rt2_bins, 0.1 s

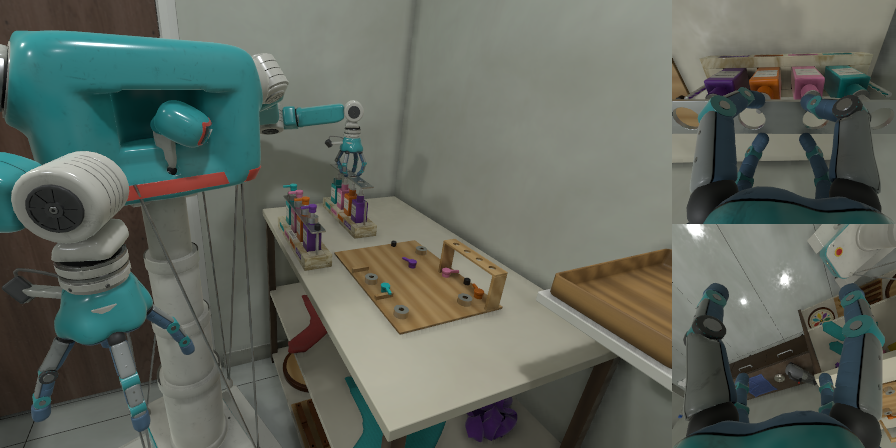R 485 -202 214, 0 0 -100, 0 100 0, 126, tips 0 -73 123, 72 0 123, 0 72 123, -72 0 123. L -69 669 193, 0 0 -100, -91 -41 0, 51, tips 0 31 123, 34 0 123, 0 -34 123, -34 0 123. Base. Camera 867 -232 542, -68 62 -40, 66 75 4

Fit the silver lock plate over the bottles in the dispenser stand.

0 128 128 128 128 128 128 0 128 128 128 128 128 128 128 128 128 128 128 128 127 128 128 128 128 129 181 128 128 128 128 128 128 128 128 128 128 128 128 128 128 128
